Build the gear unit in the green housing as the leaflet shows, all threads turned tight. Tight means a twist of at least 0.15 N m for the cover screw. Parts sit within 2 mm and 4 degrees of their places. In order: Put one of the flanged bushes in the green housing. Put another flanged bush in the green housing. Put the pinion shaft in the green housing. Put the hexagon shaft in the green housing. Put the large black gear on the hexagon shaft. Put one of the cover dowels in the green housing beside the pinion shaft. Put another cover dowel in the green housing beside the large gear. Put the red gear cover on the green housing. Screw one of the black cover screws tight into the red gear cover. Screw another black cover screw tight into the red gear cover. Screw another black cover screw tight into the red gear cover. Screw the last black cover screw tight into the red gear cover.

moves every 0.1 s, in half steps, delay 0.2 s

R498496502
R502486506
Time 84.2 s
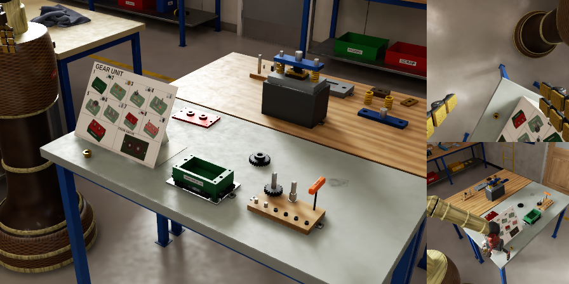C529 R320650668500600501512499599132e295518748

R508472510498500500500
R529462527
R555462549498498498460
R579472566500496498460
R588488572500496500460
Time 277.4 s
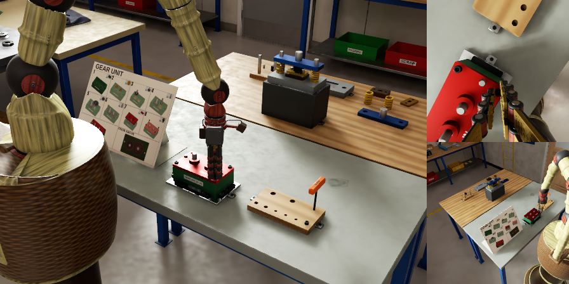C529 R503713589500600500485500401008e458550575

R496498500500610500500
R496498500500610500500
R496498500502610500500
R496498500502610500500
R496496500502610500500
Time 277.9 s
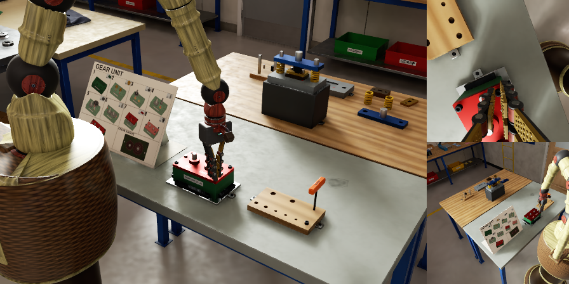C529 R503713589500600499411500455008e458550575

R496496500502610500500
R496496500502610500500
R496496500502610500500
R496496500502610500500
R496496502502604500511
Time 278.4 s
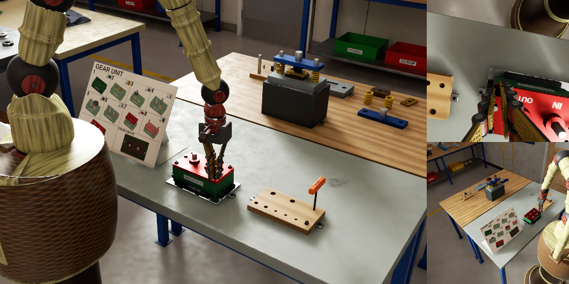C529 R503713589500600500412500547008e458550575

R496496502502570500500
R496496502502526500500
R496494502500464500500
R498492500500412500500
R500492500500384500500
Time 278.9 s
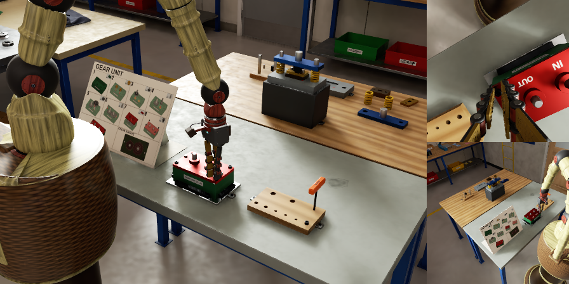C529 R503713589500600500451500587015e458549575

R498494498500378500500
R498496500500378500500
R498496500500378498500
R498496502500378498500
R496498500498376500500
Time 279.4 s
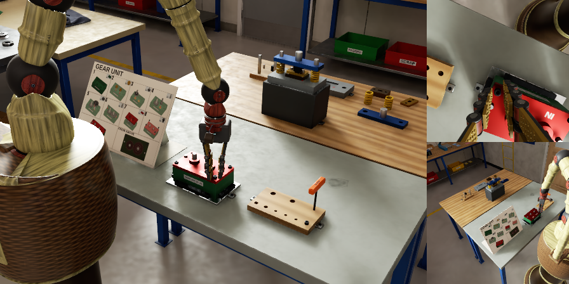C529 R503713589499600500400499507019e458549574

R496496500498376500500
R498498500500378500500
R498500500500380498500
R498506500500386498481
R496504500500420500500
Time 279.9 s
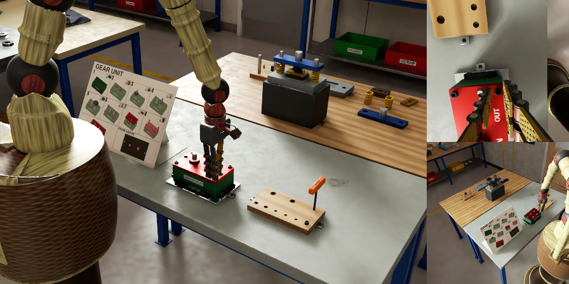C529 R503713589500600500445500416019e458549575

R496500500500470500500
R496496500500536500500
R496496500500590500500
R496496500500618500500
R496496500500624500500
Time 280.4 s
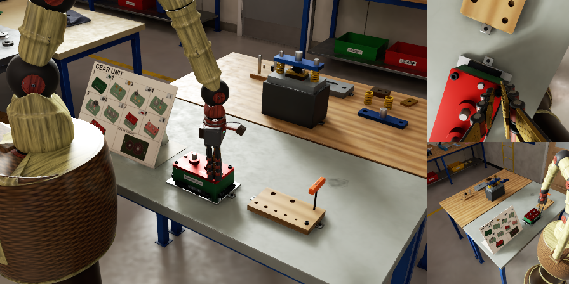C529 R503714589500600500470500405011e459550575

R496496500502624500500
R496496500502624500500
R496496500502624500500
R496496500502624500500
R496496500502624500500
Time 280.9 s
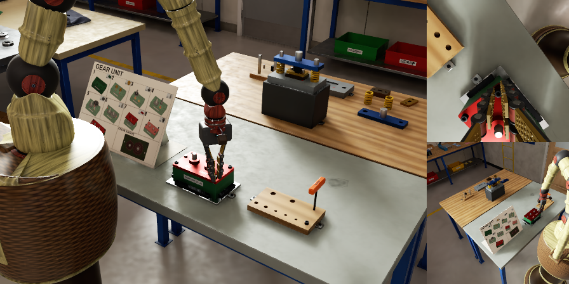C529 R503714589500600500402500481010e459550575

R496496500502624500510
R496496500502624500509
R496496502502616500500
R496496502500576500500
R496496502500532500500
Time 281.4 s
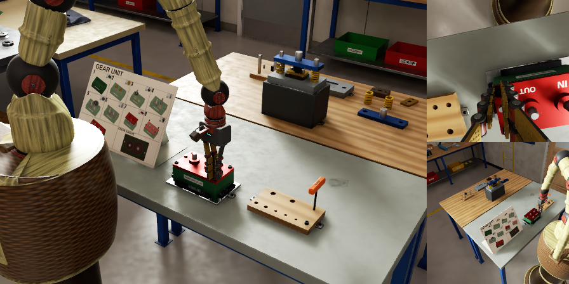C529 R503714589500600500436500577010e459550575

hold
hold
hold
hold
hold
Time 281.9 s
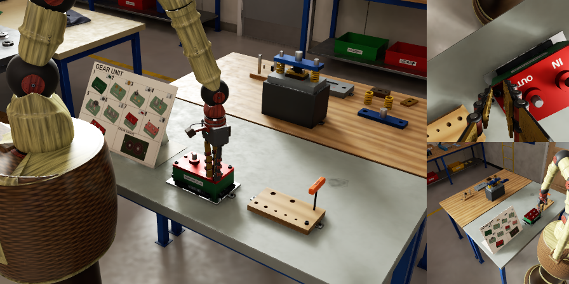C529 R503714589500600500456500590019e459550575

R498494500500452500500
R498492500500406500500
R498492500500380500500
R496494500500378500500
R498496500500378500500
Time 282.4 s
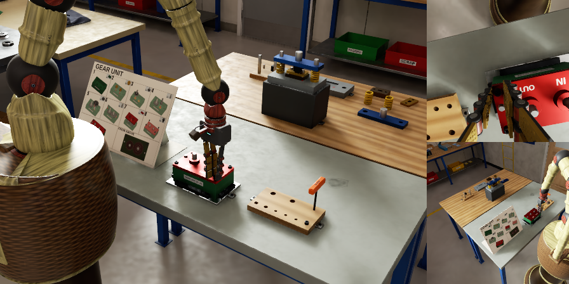C529 R503713589500600500424500565019e459550575

R498496500500378498500
R498498500500378498500
R496498500498378498500
R496496500498378500500
R496496502498378500500
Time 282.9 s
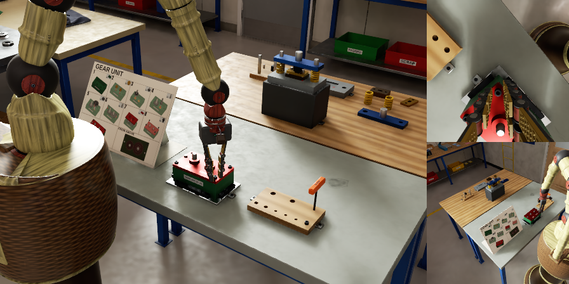C529 R503713589500600500406500465019e459550575

R498498500500378500500
R498502500500384500481
R498500500500420500500
R496498500500470498500
R496496500500536498500
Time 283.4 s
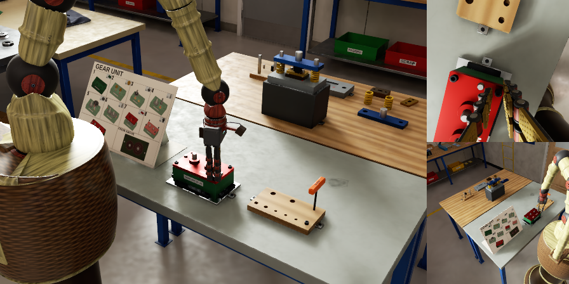C529 R503714589500600500481500402019e459550575

R496496498502588500500
R498496500502616500500
R498496500500622500500
R496496500500622500500
R496496500502622500500
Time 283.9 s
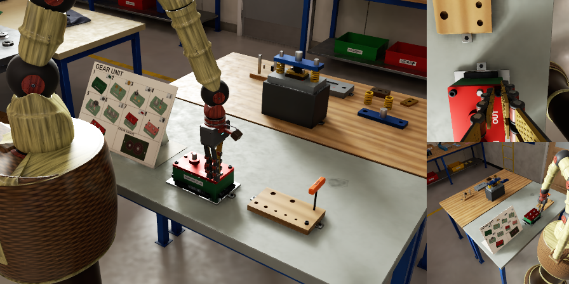C529 R503714589500600500434500425011e459550575

R496496500502622500500
R496496500502622500500
R496496500502622500500
R496496500502622500500
R496496500502622500500
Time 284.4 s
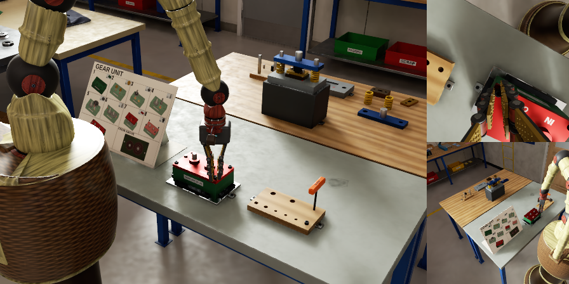C529 R503714589500600500402500521010e459550575

R496496500502616500510
R496496502502580500509
R496496502502532500500
R496494502500464500500
R496492502500410500500
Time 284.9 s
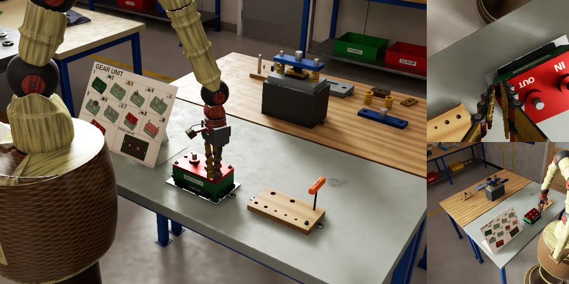C529 R503714589500600500453500588010e459550575

R498492502500380500500
R498494498500376500500
R498496498500376500500
R498496500500376500500
R498496500498376500500
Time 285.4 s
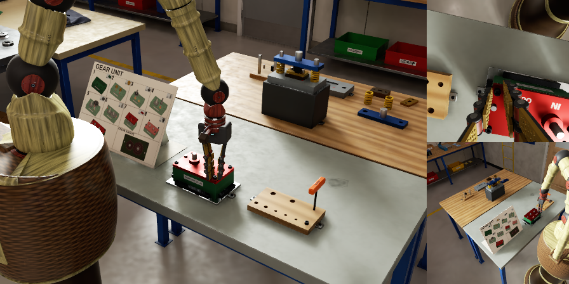C529 R503713589500600500404500527019e459550575

R498498500498376498500
R496500500500376498500
R496502500500376500481
R496500500500376500500
R498498500500384500500
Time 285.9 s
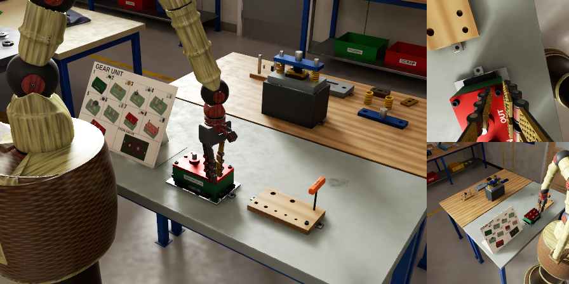C529 R503714589500600500431500428019e459550575

R496496500500424500500
R496496500500468500500
hold
hold
hold
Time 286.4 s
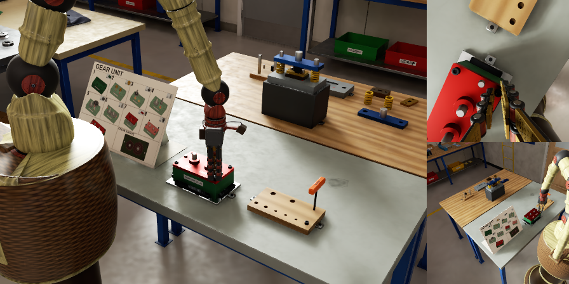C529 R503714589500600500490500400011e459550575

hold
R498496500500548500500
R498496500500594500500
R498496500500620500500
R498496500500622500500
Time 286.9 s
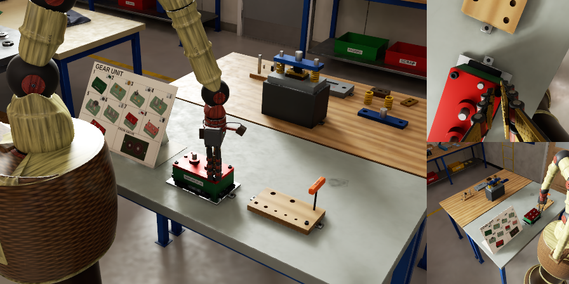C529 R503714589500600500470500405010e459550575

R496496500500622500500
R496496500500622500500
R496496500502622500500
R496496500502622500500
R496496500500622500500
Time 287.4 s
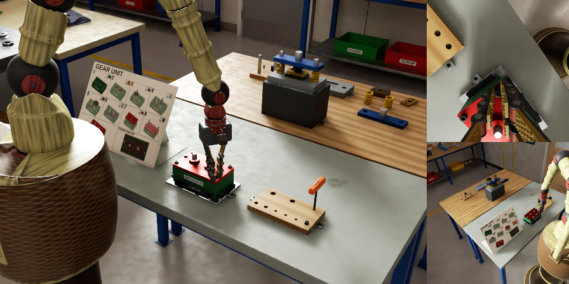C529 R503714589500600500402500479010e459550575

R496496500500622500500
R496496500502622500500
R496496500502616500510
R496496500502580500509
R496496502500530500500
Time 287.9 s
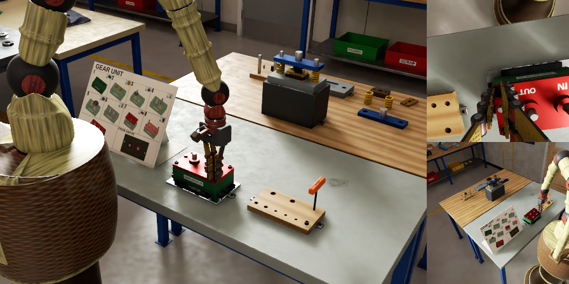C529 R503714589500600500433500575010e459550575

R496494502500464500500
R498492500500412500500
R498492498500384500500
R498494498500378500500
R498496500500378500500
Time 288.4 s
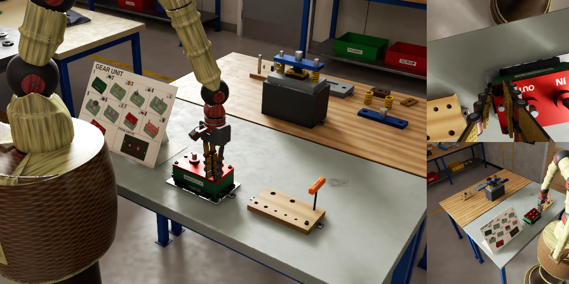C529 R503714589500600500424500565019e459550575

R498496502500378498500
R498498502500378498500
R496496500498376498500
R496496500498376500500
R496496500498378500500
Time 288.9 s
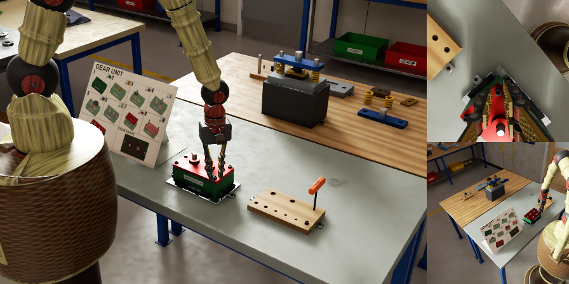C529 R503714589500600500406500465019e459550575

R498500500500380500500
R498502500500386500481
R498500500500420500500
R496498500500468500500
R496496500500536498500
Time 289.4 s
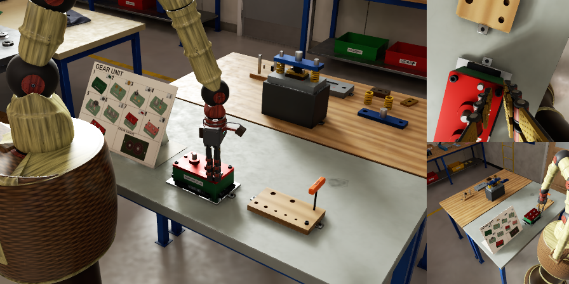C529 R503714589500600500481500402019e459550575

R496496498500590498500
R498496500502618500500
R498496500502624500500
R498496500502624500500
R496496500500624500500
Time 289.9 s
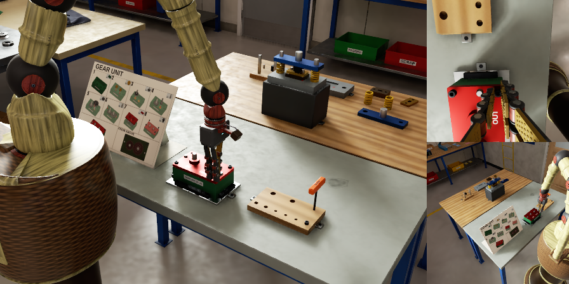C529 R503714589500600500434500425011e459550575

R496496500502624500500
R496496500502624500500
R496496500502624500500
R496496500502624500510
R496496500502624500509
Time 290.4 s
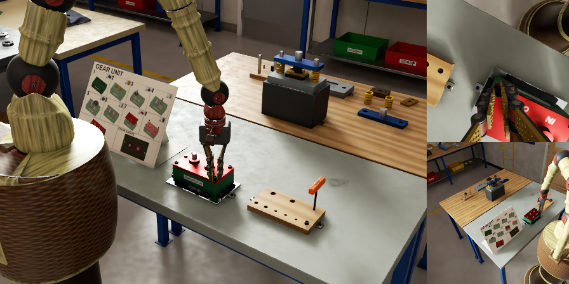C529 R503714589500600500403500523010e459550575

R496496500502616500500
R496496500502576500500
R496496500502532500500
hold
hold
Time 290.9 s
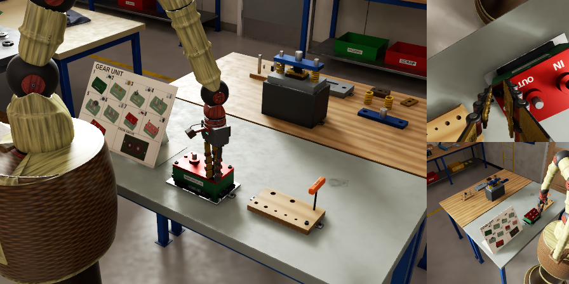C529 R503714589500600500455500589019e459550575

R498496500500500500500
hold
hold
hold
R498496498500452500500
R498494498500406500500
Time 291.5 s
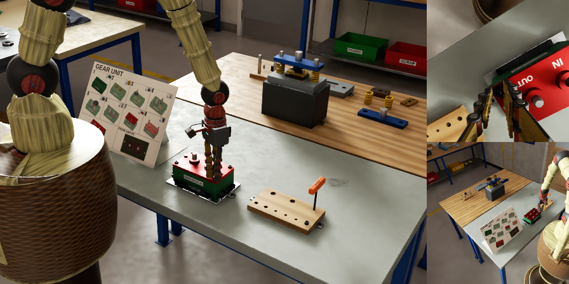C529 R503714589500600500456500590019e459550575

R498492500500380500500
R498494502498378498500
R496496502498378498500
R496498500500378500500
R498496500500378500500
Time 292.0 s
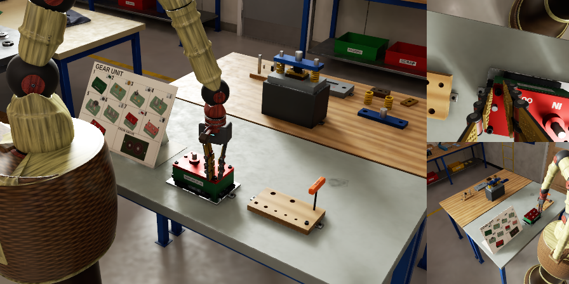C529 R503714589500600500404500527019e459550575

R498496500500378500500
R496496500500378498500
R496496500500378498500
R496498500498378498500
R498500500498384500481
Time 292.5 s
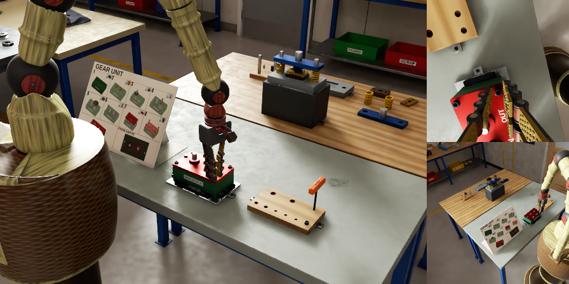C529 R503714589500600500429500430019e459550575

R498500500500420500500
R498498500500470500500
R496498498500536500500
R496496500500588500500
R498496500500616500500
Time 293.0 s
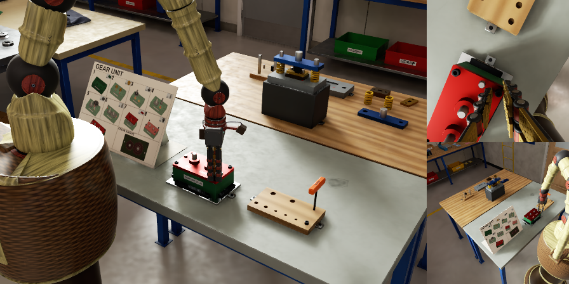C529 R503714589500600500485500401017e459550575

R498496500500622500500
R498496500502622500500
R496496500502622500500
R496496500500624500500
R496496500500622500500
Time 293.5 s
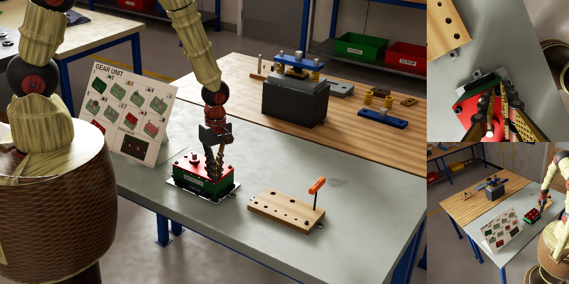C529 R503714589500600500409500458010e459550575

R496496500500622500500
R496496500502622500500
R496496500502622500500
R496496500502616500510
R496496500500580500500
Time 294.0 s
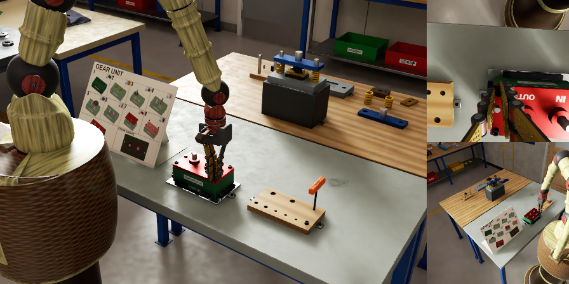C529 R503714589500600500419500559010e459550575

R496496500500530500500
R496494502500464500500
R496494500500410500500
R498494500500382500500
R498494500500376500500
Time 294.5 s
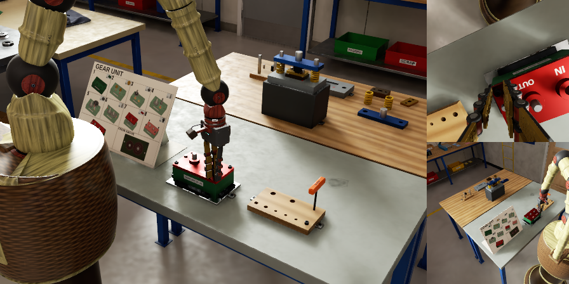C529 R503714589500600500439500579020e459550575

R498496500500376500500
R498496500500376500500
R498496500500376498500
R498496500500376498500
R496498500498376498500
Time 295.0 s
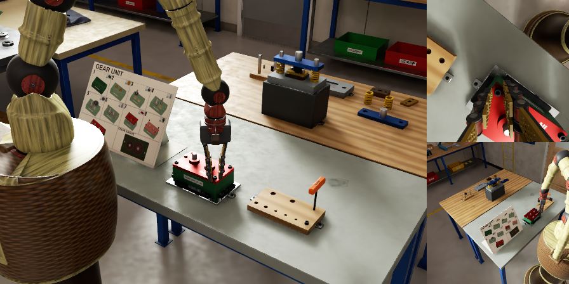C529 R503714589499600500401499484020e459550575

R496500500498376500480
R496500500498376500500
R498498500500384500500
R498498500500424500500
R496496500
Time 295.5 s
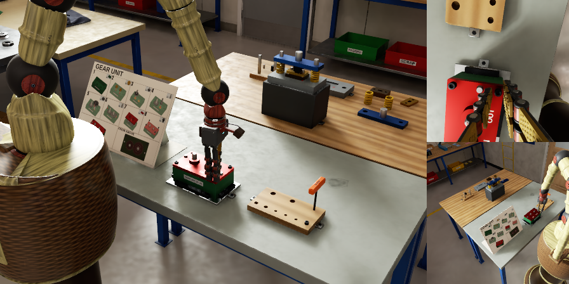C529 R503714589500600500467500406020e459550575

hold
R496496500
hold
hold
hold
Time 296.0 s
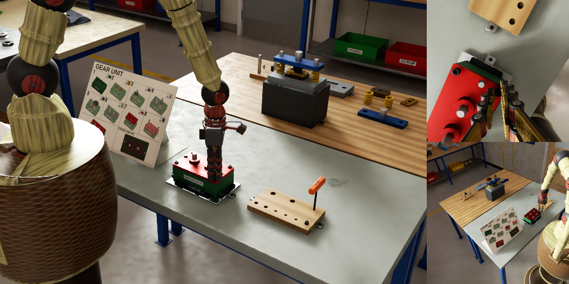C529 R503714589500600500489500401010e459550575

R496496500502546500500
R496496500502592500500
R496496500500620500500
R496496500500622500500
R496496500500622500500
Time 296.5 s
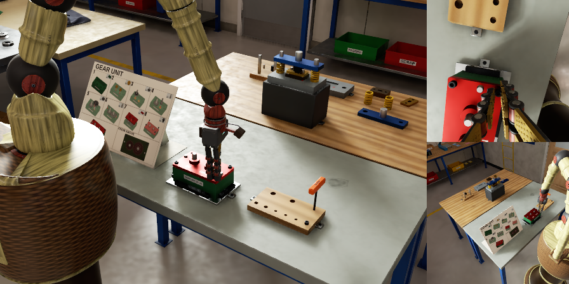C529 R503714589500600500451500413010e459550575

R496496500502622500500
R496496500502622500500
R496496500502622500500
R496496500502622500500
R496496500502622500500
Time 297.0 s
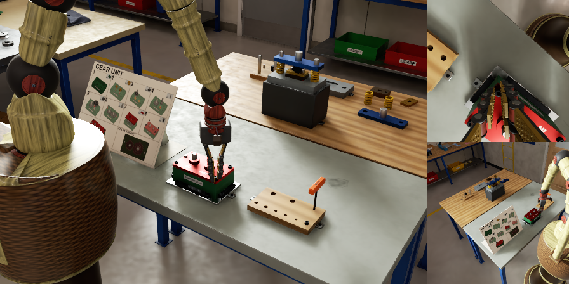C529 R503714589500600500400500500009e459550575

R496496500502622500500
R496496502502616500510
R496496502502580500500
R496496502500530500500
R496494502500464500500
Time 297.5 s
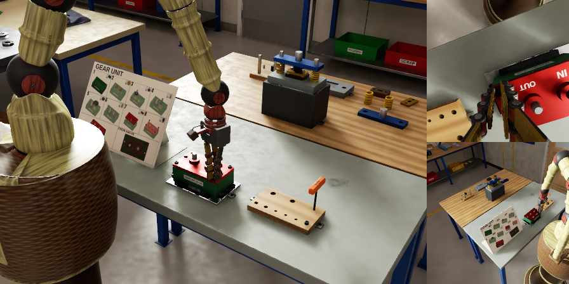C529 R503714589500600500448500585010e459550575

R496492502500412500500
R498494500500382500500
R500494498500376500500
R498496500500378500500
R498496500500378500500
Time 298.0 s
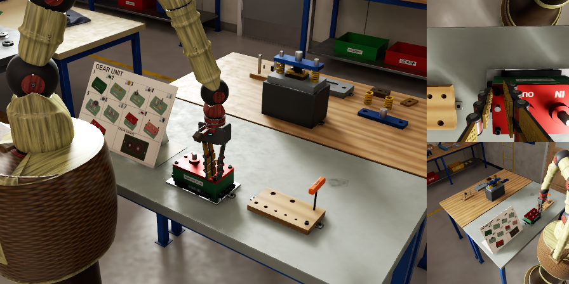C529 R503714589500600500412500547020e459550575

R498498502500378500500
R498496500500378498500
R496496500500378498500
R496496500498378498500
R496498500498378500500
